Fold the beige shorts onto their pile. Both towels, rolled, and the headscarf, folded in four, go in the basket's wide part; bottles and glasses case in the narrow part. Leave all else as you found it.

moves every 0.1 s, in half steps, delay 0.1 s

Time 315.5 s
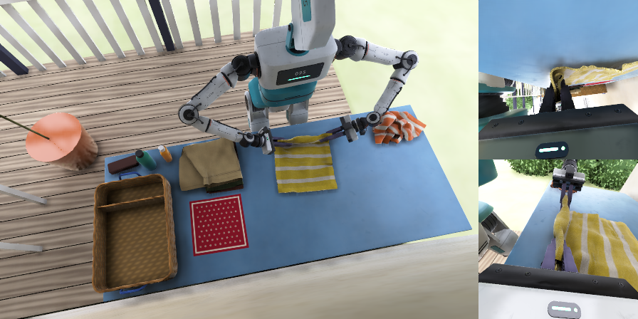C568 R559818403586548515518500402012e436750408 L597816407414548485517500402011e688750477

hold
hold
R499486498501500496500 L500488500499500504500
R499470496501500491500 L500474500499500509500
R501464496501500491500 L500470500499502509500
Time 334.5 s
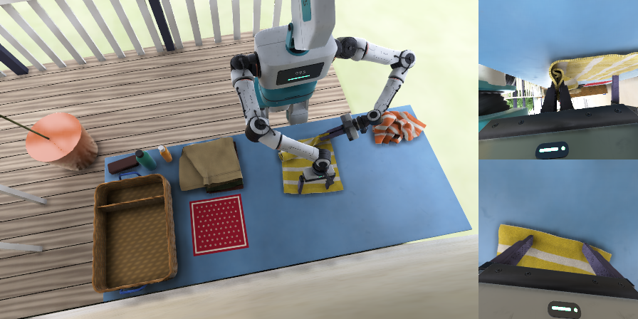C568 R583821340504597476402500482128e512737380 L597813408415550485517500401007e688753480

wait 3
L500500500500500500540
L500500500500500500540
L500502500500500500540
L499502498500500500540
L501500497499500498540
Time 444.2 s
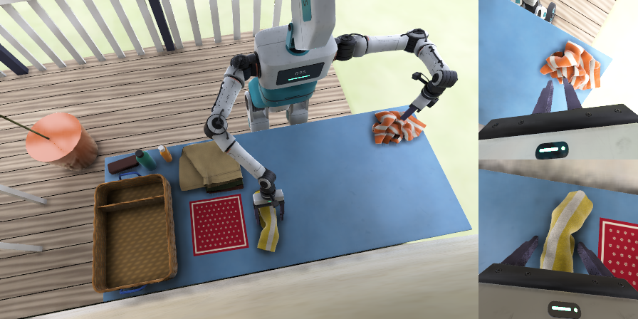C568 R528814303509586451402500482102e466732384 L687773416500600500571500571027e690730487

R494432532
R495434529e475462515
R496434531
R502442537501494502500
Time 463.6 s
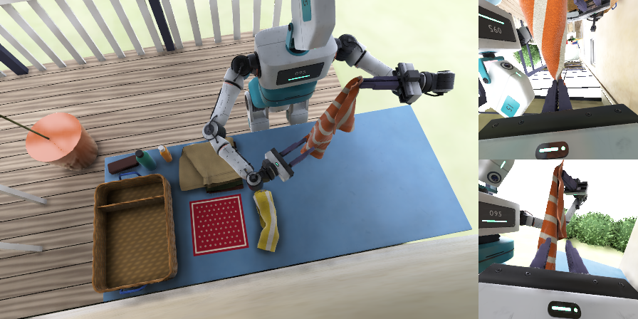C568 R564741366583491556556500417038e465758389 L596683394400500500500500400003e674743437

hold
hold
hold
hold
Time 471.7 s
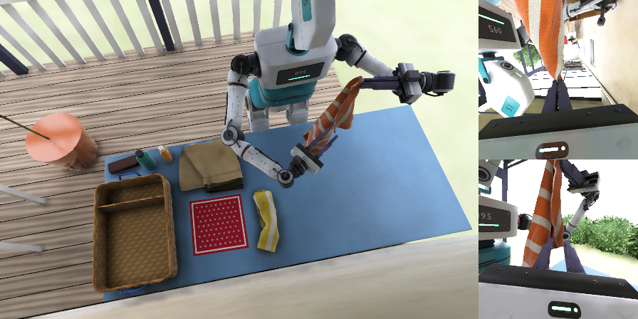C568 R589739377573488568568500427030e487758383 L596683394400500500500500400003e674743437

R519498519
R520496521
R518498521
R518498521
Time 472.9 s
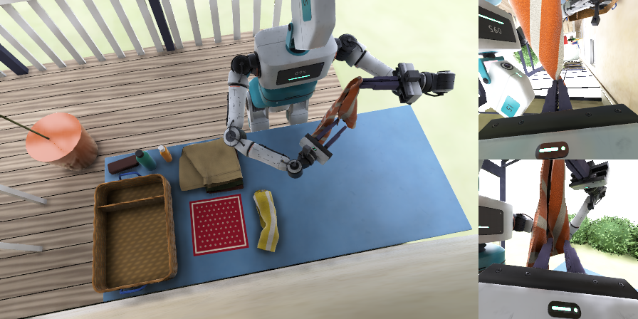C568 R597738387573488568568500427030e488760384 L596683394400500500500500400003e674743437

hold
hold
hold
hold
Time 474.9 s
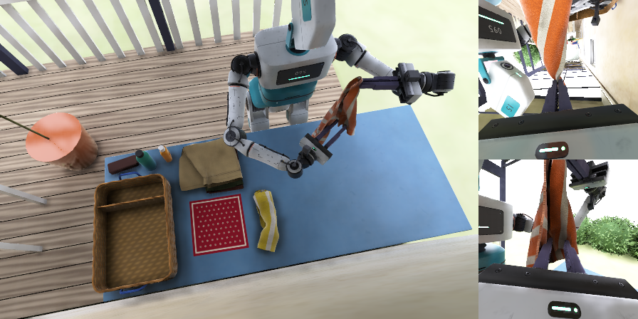C568 R597738387573488568568500427030e488760384 L596683394400500500500500400003e674743437

hold
hold
hold
hold
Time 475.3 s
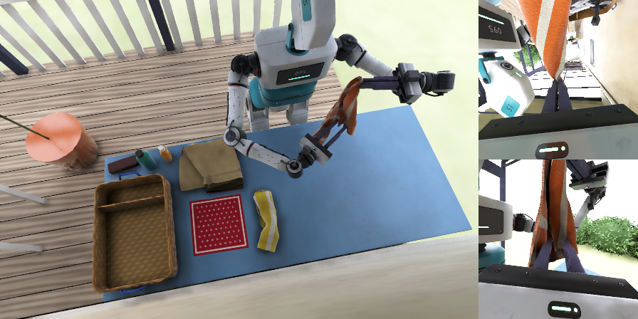C568 R597738387573488568568500427030e488760384 L596683394400500500500500400003e674743437

hold
hold
hold
hold
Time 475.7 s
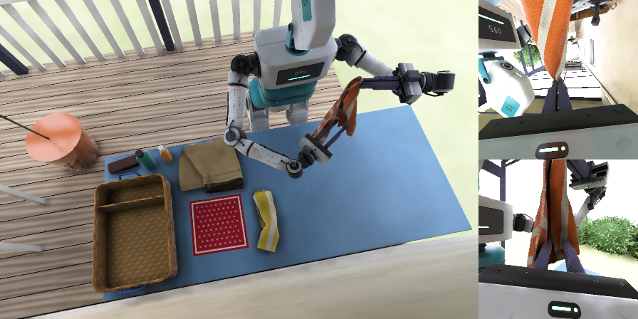C568 R597738387573488568568500427030e488760384 L596683394400500500500500400003e674743437

hold
hold
hold
hold
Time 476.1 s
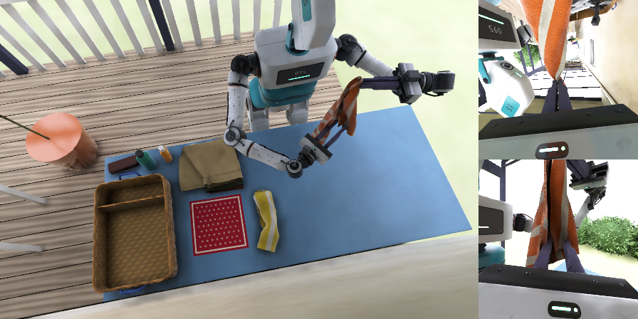C568 R597738387573488568568500427030e488760384 L596683394400500500500500400003e674743437

hold
hold
hold
hold
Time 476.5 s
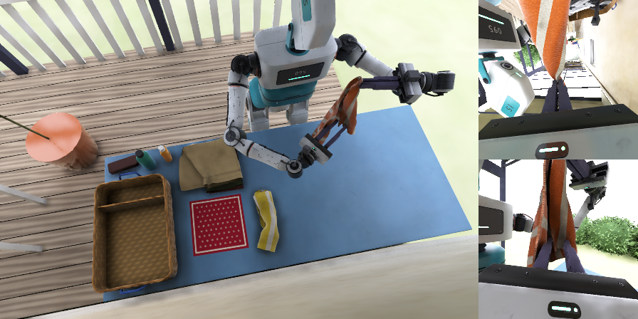C568 R597738387573488568568500427030e488760384 L596683394400500500500500400003e674743437

hold
hold
hold
hold
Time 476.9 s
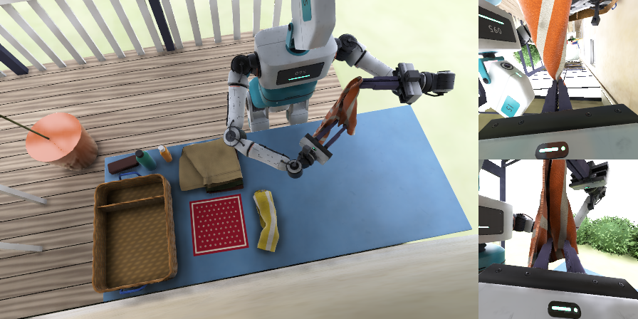C568 R597738387573488568568500427030e488760384 L596683394400500500500500400003e674743437

hold
hold
hold
hold
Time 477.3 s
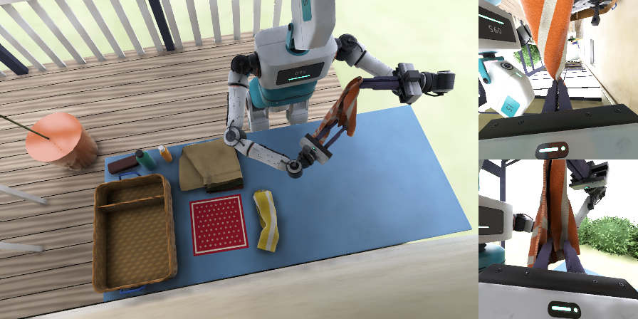C568 R597738387573488568568500427030e488760384 L596683394400500500500500400003e674743437

hold
hold
R486502484
R473506465
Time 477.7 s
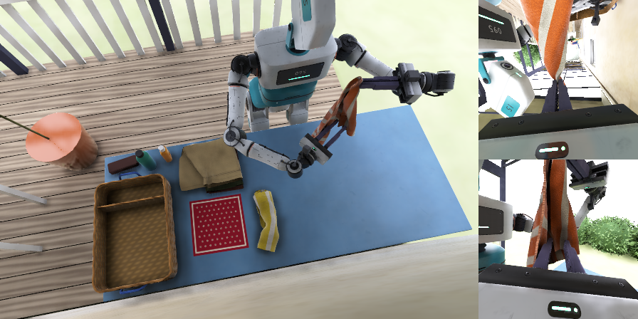C568 R596738385573488568568500427030e488760384 L596683394400500500500500400003e674743437

R469506458
R469506460
R469506460
R469506460
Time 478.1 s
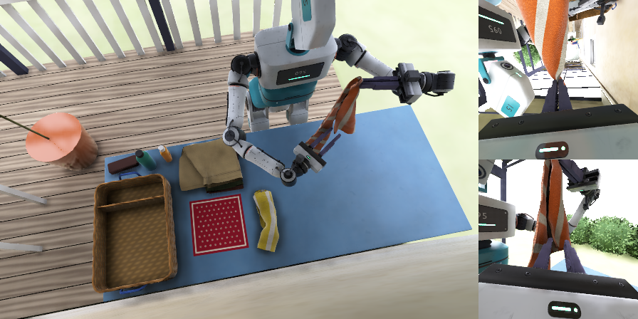C568 R589739376573488567568500427030e488759383 L596683394400500500500500400003e674743437

R469506460
R471506464
R482502479
R496500493
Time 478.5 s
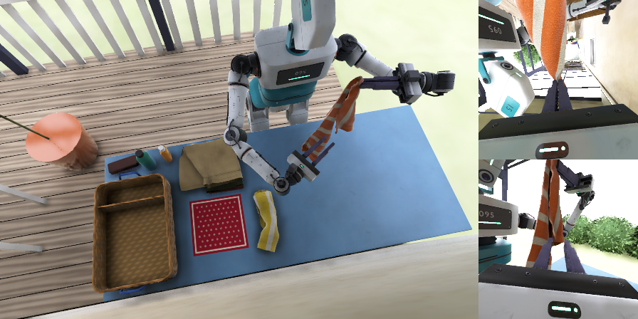C568 R583741369573488568568500427030e489757382 L596683394400500500500500400003e674743437

hold
hold
hold
hold
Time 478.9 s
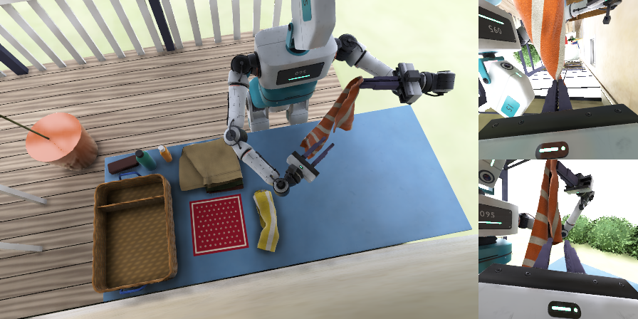C568 R584741369573488568568500427030e489757382 L596683394400500500500500400003e674743437

R485506493498502501500 L499508503
R468512486499506503500 L499514504
R460516482499508503500 L498516507
R461516484498508501500 L498516507
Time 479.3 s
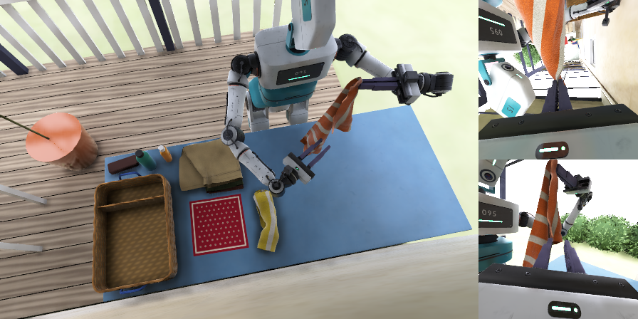C568 R578743366575489565565500424030e484758383 L595685395400500500500500400003e675745438

R463516483498508501500 L500516506
R463514483499508503500 L499516504
R462514481499508503500 L498518505
R464516483499508503500 L499518503
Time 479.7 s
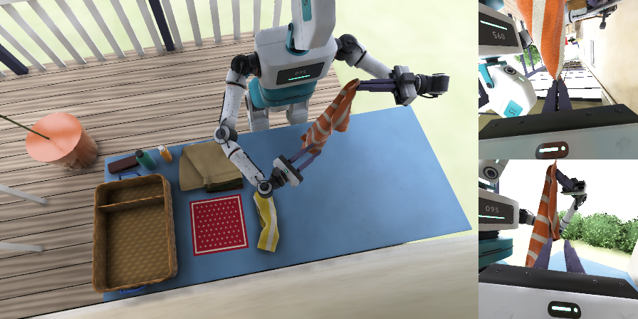C568 R570746362580491560560500420030e476759385 L595689396400500500500500400003e676748440

R478524484498506501500e481500506 L503526490
R492532484498506501500 L505534477500500500500
R499534484499506503500 L507538470500498500500
R499536484499508503500 L504538469
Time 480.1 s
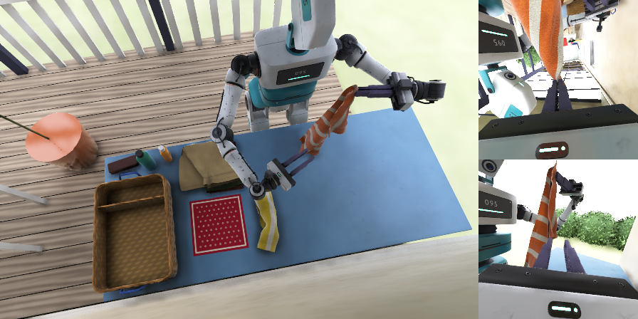C568 R567752359583493556556500417030e474760386 L596696392400500499501500400003e675752441

R499536484499508503500 L504536469502496499500
R499536484499506503500 L504538469
R499536485499506503500 L506538468500498500500e499510503
R499536485499508503500 L507538470500498500500e499510503
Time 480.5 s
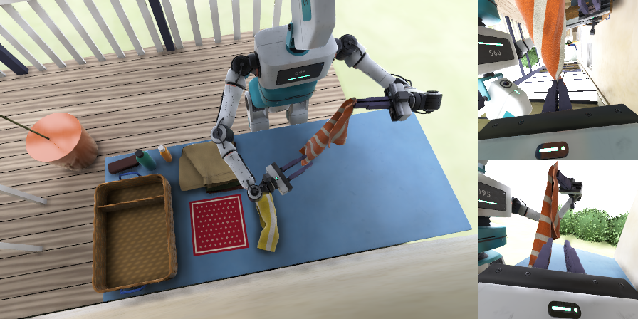C568 R566760355585494552552500414030e474762387 L597704385400500497503500400003e674755441

R499534484499508503500 L505536471500496500500
R499534484499506503500 L504538469
R499536484499506503500 L504538469500498500500
R499536484499508503500 L504538469500496500500
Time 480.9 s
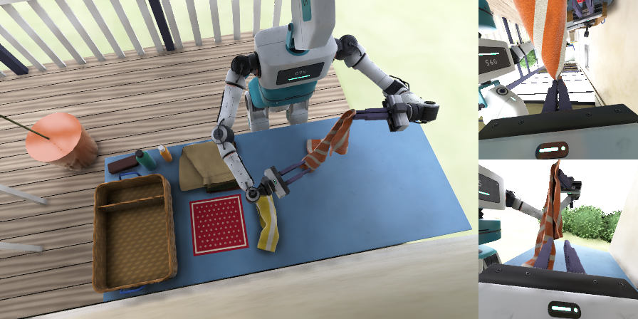C568 R566768351588496547547500412030e475764388 L598712378400500495505500400003e672759440

R497536484499508503500 L505538471
R497534484499508503500 L507536470500498500500
R499534484499506503500 L504538469500498500500
R499536484499506503500 L504538469500496500500
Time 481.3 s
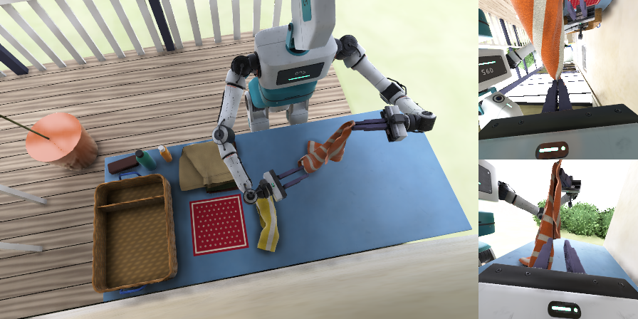C568 R565776348591498542542500409030e476766388 L599721372400500493507500400003e670762439

R499536485499508503500 L507536470
R499534485499508503500 L505534473
R499520490 L501522483501498497500
hold
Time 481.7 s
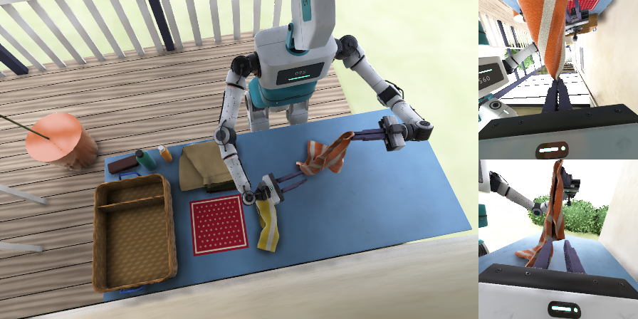C568 R565783345593500538538500407030e477768389 L600728366400500492508500400003e668764438

L500498500500498500500
hold
hold
hold
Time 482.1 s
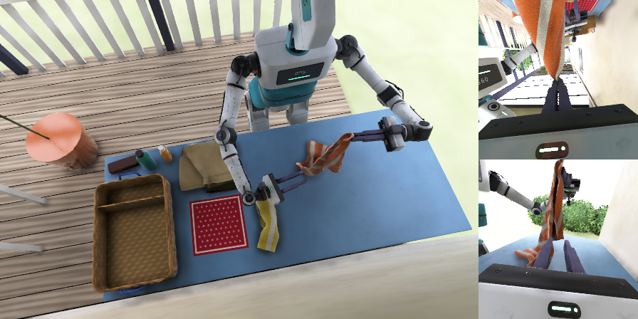C568 R565782345593500538538500407030e477768389 L600728366400500491509500400003e668764438

hold
hold
hold
hold
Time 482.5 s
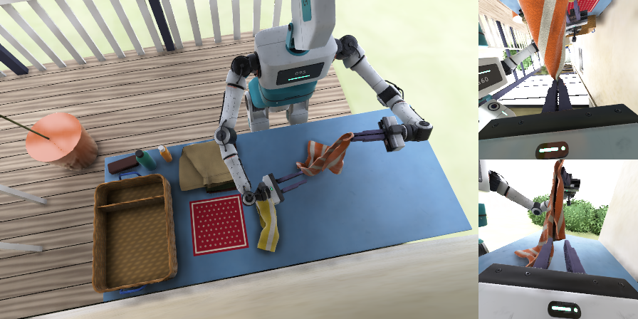C568 R565782345593500538538500407030e477768389 L600728366400500491509500400003e668764438

hold
hold
hold
hold
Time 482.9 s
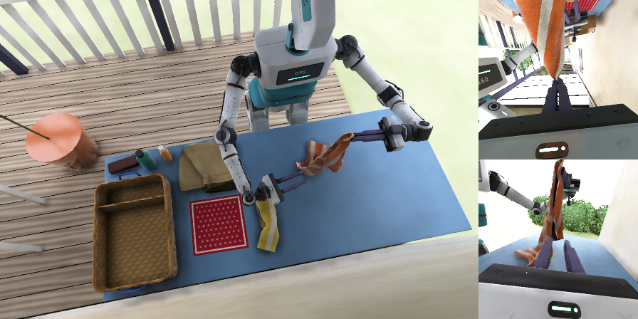C568 R565782345593500538538500407030e477768389 L600728366400500491509500400003e668764438

hold
hold
hold
hold
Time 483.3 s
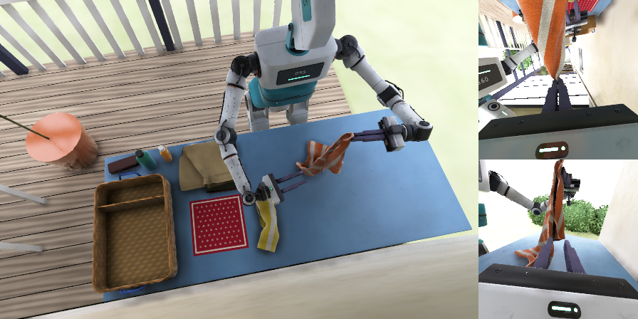C568 R565782345593500538538500407030e477768389 L600728366400500491509500400003e668764438

hold
hold
R511500502497496503493
R523500505496492508500
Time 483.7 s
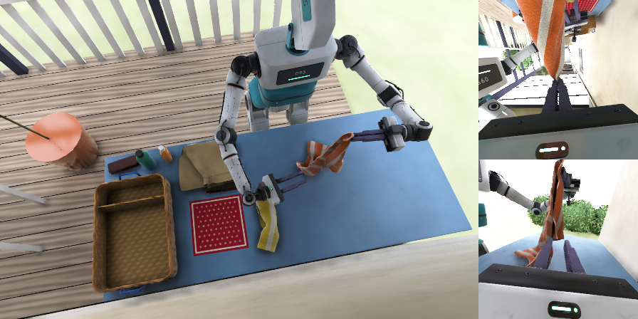C568 R566782345592501539539500408030e478767388 L600728366400500491509500400003e668764438

R527500505497490510500
R525500506496492508500
R525500506496492508500 L500500500
R525502506496490508500
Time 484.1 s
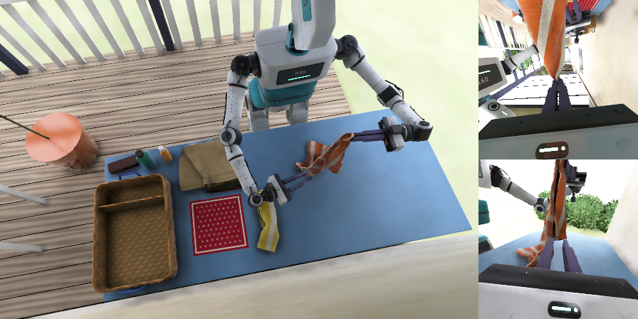C568 R572782347589508545545500411023e485764385 L600728366400500491509500400003e668764438

R527500505494490508500
R527500505494492508500
R527500510498496505500
R526504514
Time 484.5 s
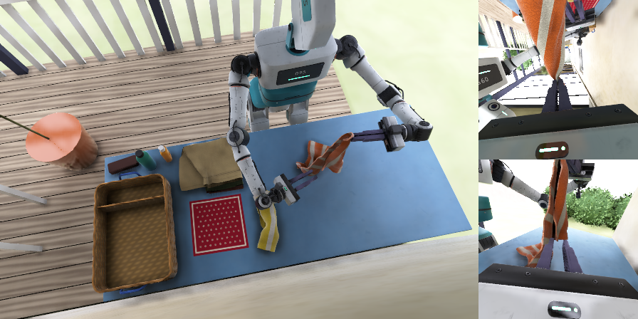C568 R578783348586514550550500413023e492761383 L600728366400500491509500400003e668764438

R527506516
R526506514
R528504514
R526502514
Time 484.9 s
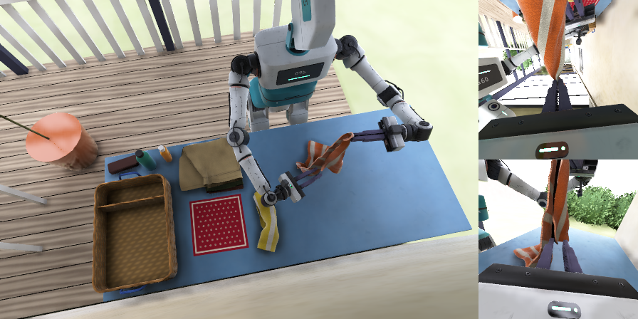C568 R584784352586514550550500413023e492763384 L600728366400500491509500400003e668764438

R516502509
hold
hold
hold
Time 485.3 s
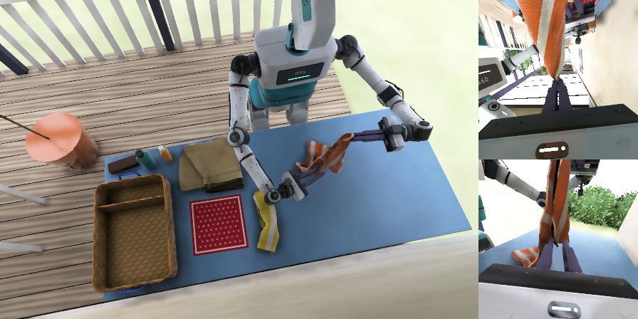C568 R586784353586514550550500413023e492763384 L600728366400500491509500400003e668764438

hold
R502500506
R506500511
R511502513
R515504512
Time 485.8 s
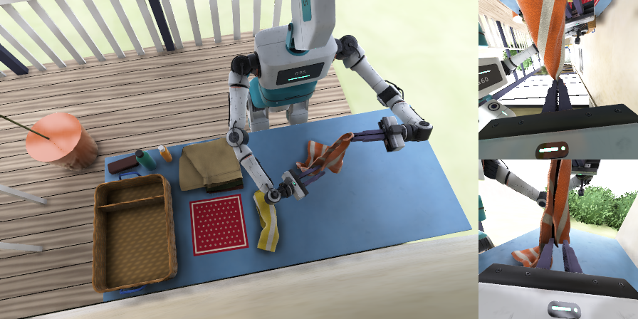C568 R587784354586514549550500413023e490764385 L600728366400500491509500400003e668764438

R518504509
R518504509
R518504511
R519502513
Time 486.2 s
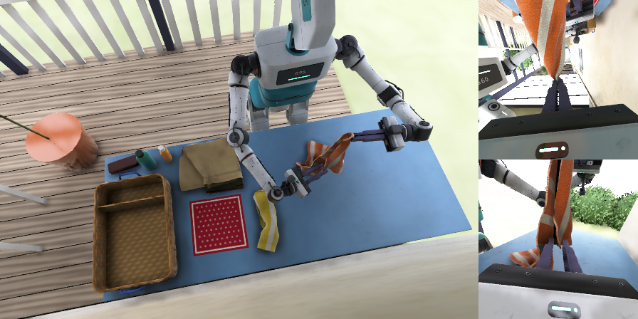C568 R590785356586514549550500413023e492766385 L600728366400500491509500400003e668764438

R517502511e501496497
R516504509e503496497
Re502500499
hold
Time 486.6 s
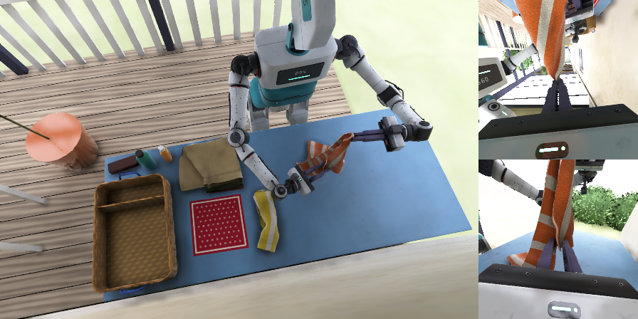C568 R594786359586514550550500413023e492765385 L600728366400500491509500400003e668764438

R500500500
L500500500
hold
hold
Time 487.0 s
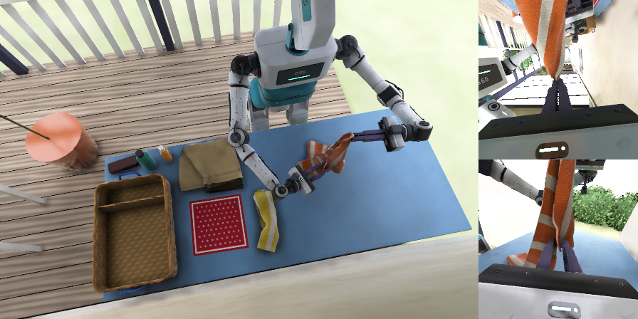C568 R594786359586514549550500413023e492765385 L600728366400500491509500400003e668764438

hold
hold
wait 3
R508500504
R515502506
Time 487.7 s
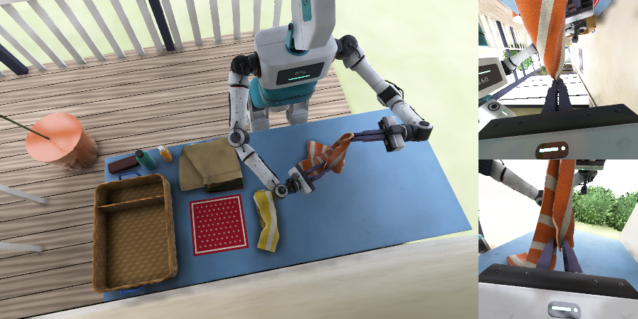C568 R595786359586514549550500413023e492765385 L600728366400500491509500400003e668764438

R512502504
hold
R500500500
hold
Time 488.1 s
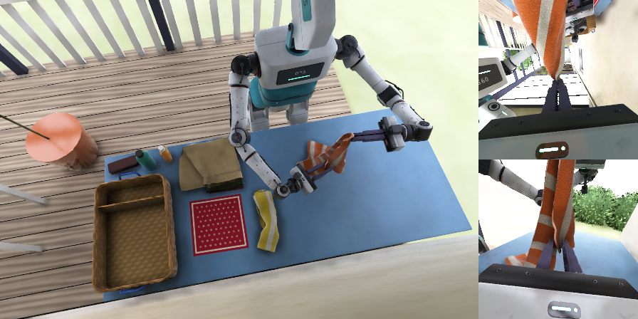C568 R596786360586514549550500413023e493766385 L600728366400500491509500400003e668764438

hold
R500500500500500500477
hold
hold
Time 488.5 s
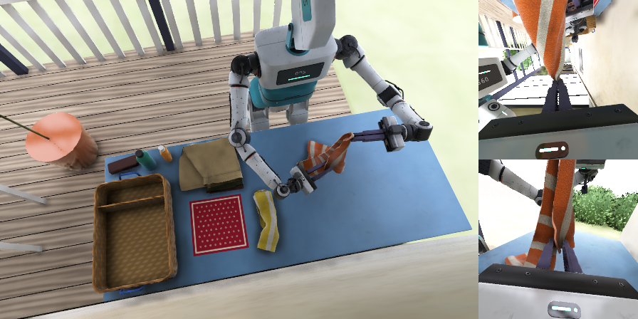C568 R596786360586514549550500413015e493766385 L600728366400500491509500400003e668764438

hold
hold
hold
hold
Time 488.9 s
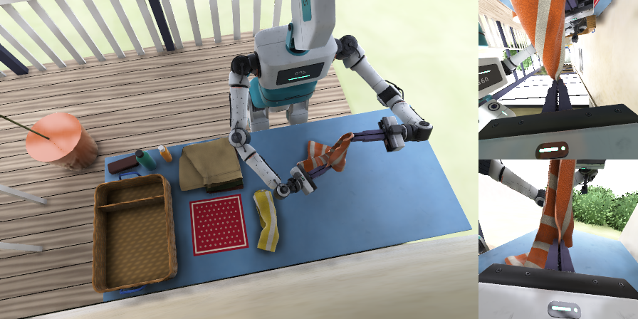C568 R596786360586514550550500413003e493766385 L600728366400500491509500400003e668764438

hold
hold
hold
hold
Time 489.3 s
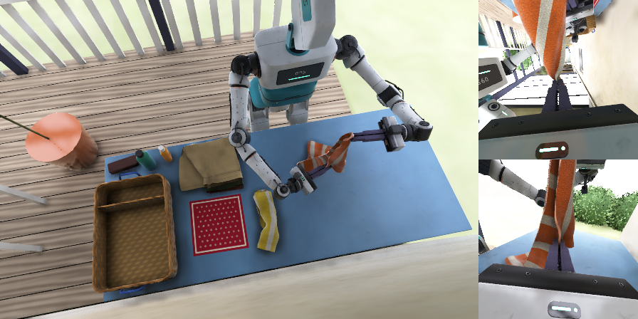C568 R596786360586514550550500413003e493766385 L600728366400500491509500400003e668764438

hold
hold
hold
hold
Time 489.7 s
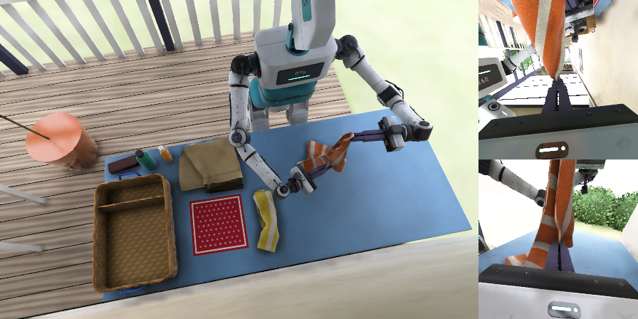C568 R596786360586514550550500413003e493766385 L600728366400500491509500400003e668764438

R482480498499506503500 L506490500
R464460493498512505500 L513480500499498503500
R455452492498514507500 L513476502e510486503
R459452493498512507500 L513476502501498504500
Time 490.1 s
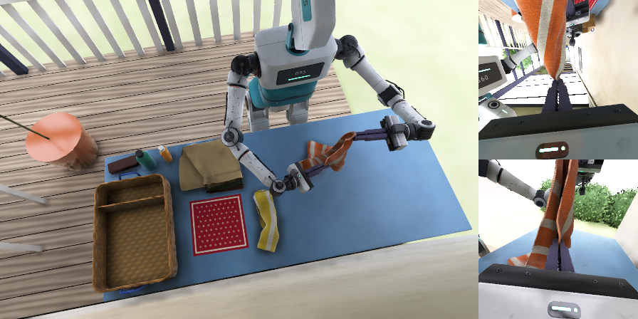C568 R590779359589518543544500410003e481763386 L602724366400499490510500400003e669762438

R459452493498512505500 L515476499501498504500
R457452491498514505500 L513478500499498503500
R457452491498514505500 L511476502499498503500
R459450493498512505500 L513476502499496503500
